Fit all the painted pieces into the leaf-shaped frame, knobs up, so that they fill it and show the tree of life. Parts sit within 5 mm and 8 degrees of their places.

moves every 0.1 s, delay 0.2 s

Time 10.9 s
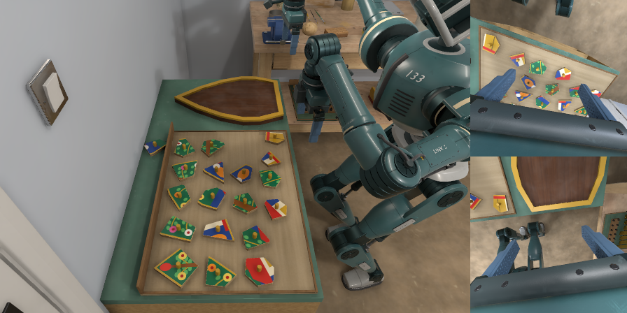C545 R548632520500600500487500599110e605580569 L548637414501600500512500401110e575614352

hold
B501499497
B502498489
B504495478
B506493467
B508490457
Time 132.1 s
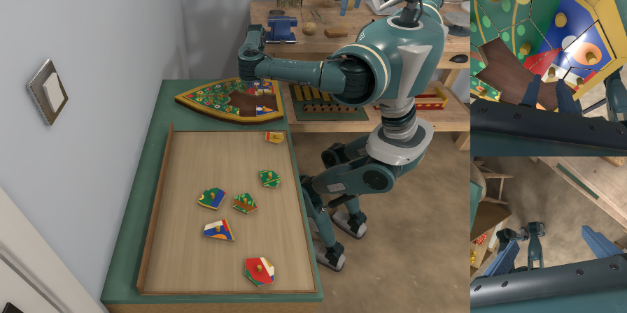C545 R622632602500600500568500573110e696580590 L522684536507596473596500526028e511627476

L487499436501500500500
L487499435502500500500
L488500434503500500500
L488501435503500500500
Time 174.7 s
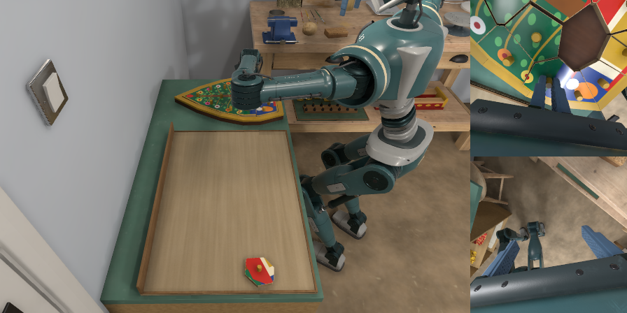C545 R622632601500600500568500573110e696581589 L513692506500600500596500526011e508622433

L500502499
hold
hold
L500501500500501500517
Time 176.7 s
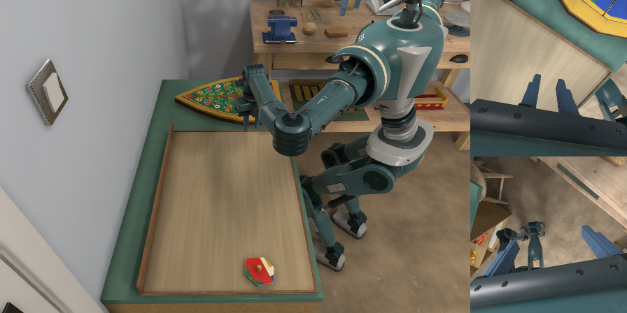C545 R622632601500600500568500573110e696581589 L515681456500600501594500533028e540624386

L501501432499497500500e566507473
L502501431499496500500e562504482
L501500433499496500500e555504489
L501500431499496500500e551501493
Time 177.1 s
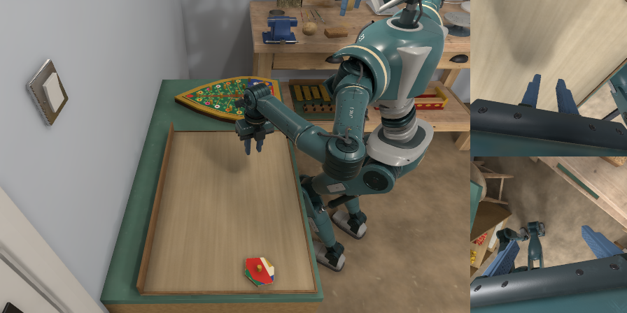C545 R622632601500600500568500573110e696581589 L516682428500600501593500538028e568628374

L501501433499497500500e542501497
L501501433499496500500e535499499
L501500432499496500500e526499501
L501500433499496500500e518498501
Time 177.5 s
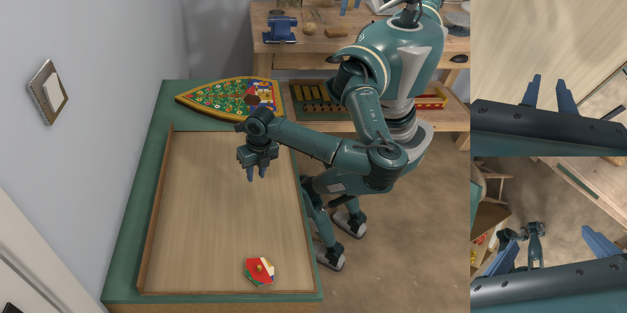C545 R622632602500600500568500573110e696581589 L516682400500600501590500543028e586628372

L501500433499496500500e512499501
L501501432499496500500
L501500433500497500500
L501500433499497500500e493497499
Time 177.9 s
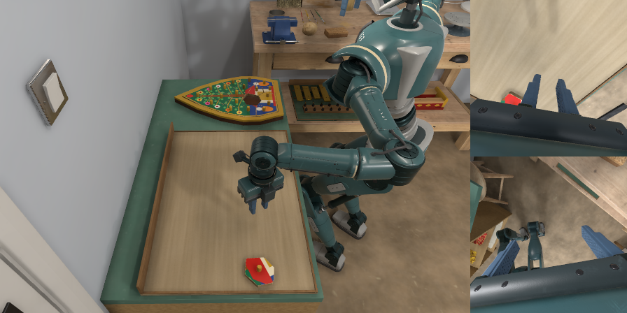C545 R622632601500600500568500573110e696581589 L518682368500600501587500549028e592628373

L501500436e489499499
L500501443499498500500e484500499
L499502459
L499504475
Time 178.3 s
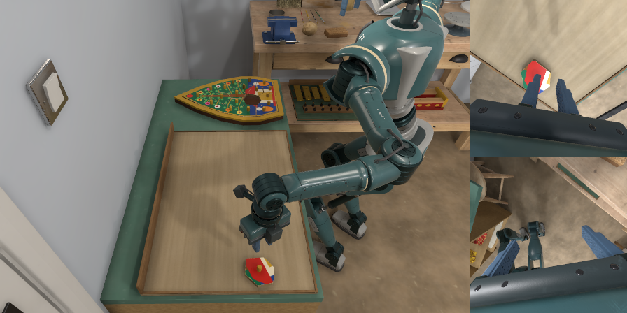C545 R622632601500600500568500573110e696581589 L519682342500600501586500552028e588627372

L499503489
L498501497
hold
hold
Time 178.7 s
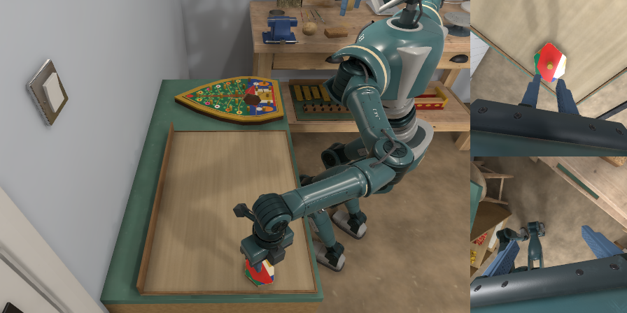C545 R622632602500600500568500573110e696581589 L518683338500600500586500552028e585627372

L498503504
L496508507
L495518507
L496527506
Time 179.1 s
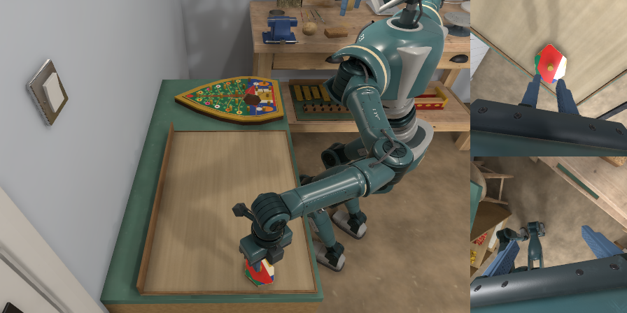C545 R622632602500600500568500573110e696581589 L518684339500600500586500552028e585628372

L498527504
L499520501500500501472e499512501
L500511500
L500505500
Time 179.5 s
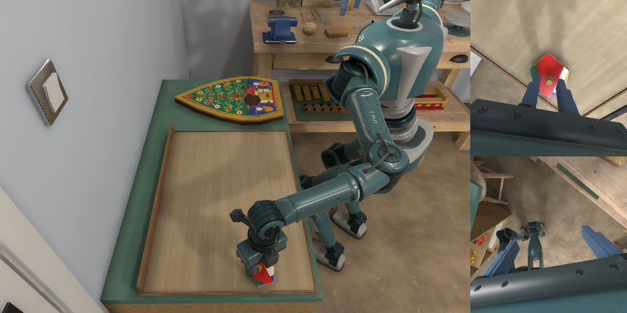C545 R622632601500600500568500573110e696581589 L517694341500600500586500552025e584632372

hold
hold
hold
hold
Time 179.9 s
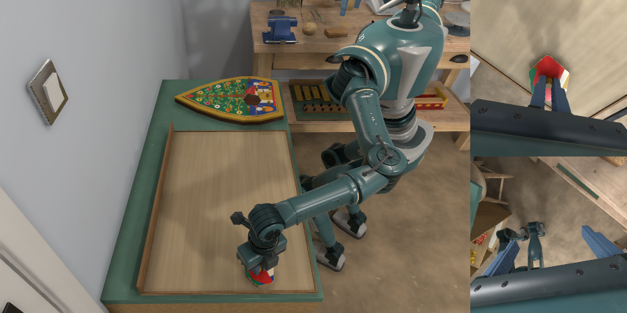C545 R622632602500600500568500573110e696581589 L517695341499600500586501552011e584633373

hold
L500493501
L500483503
L500470514
L501463528e512487499
L501471545500501499500e514491500
L501484558501502499500e514498501
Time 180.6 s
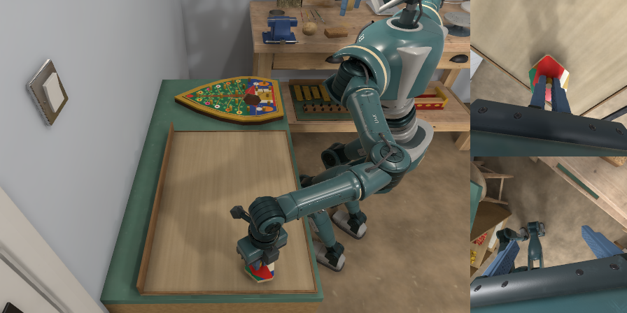C545 R622632601500600500568500573110e696581589 L517687345499600500586501552011e588628372

L500494566501503500500
L500499566501504500500
L500501567501505500500
L500501568501505500500e493502499
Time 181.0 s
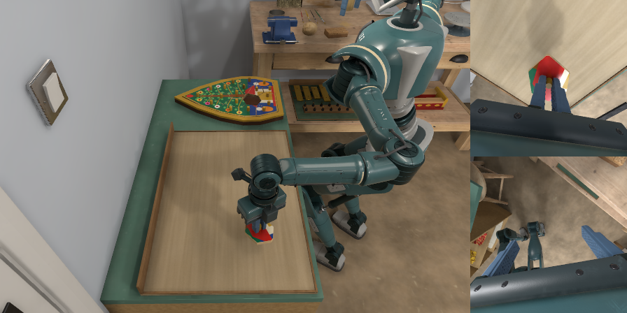C545 R622632602500600500568500573110e696581589 L517680369499600499587501549011e592627373

L500500567501505500500e486504499
L500500567501506499500e477503499
L500499568501506499500e471501499
L501500568501505500500e463502502
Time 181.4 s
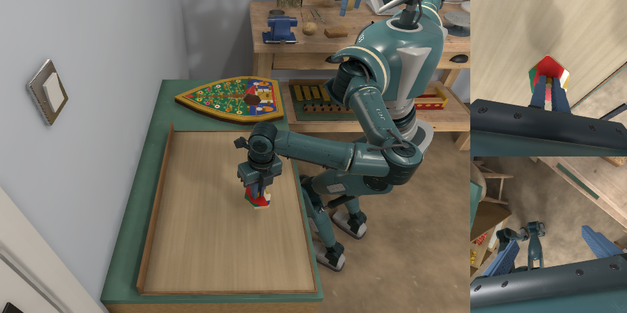C545 R622632601500600500568500573110e696581589 L517680396499600499591501542011e586627372

L500500567501505500500e456500504
L500500566501505500500e450498507
L500500567501506500500e442496513
L501500567501506500500e437496521
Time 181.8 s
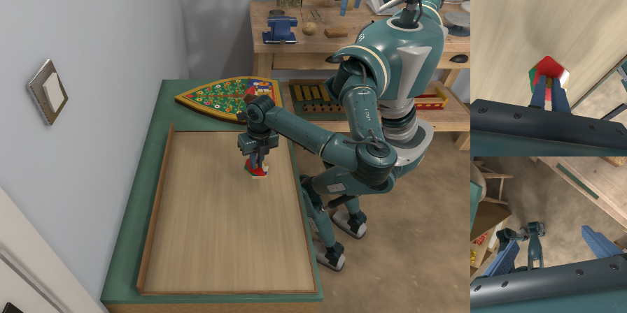C545 R622632601500600500568500573110e696581589 L517680424500600500594500535011e568627374

L501500567500505500500
L500499566500505500500
L501500565501505500500
L501499566501505500500
